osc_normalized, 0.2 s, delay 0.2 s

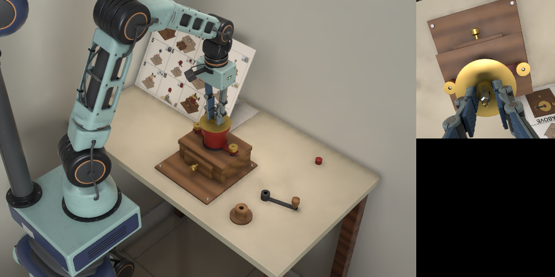R 464 -16 183, 0 0 -100, -1 100 0, 25. Base. Camera -498 -915 1240, 54 52 -66, 70 -72 0

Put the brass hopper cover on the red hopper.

[0.000, 0.000, 0.000, 0.000, 0.000, 0.000, 0.39, 0.000, 0.000, 0.000]
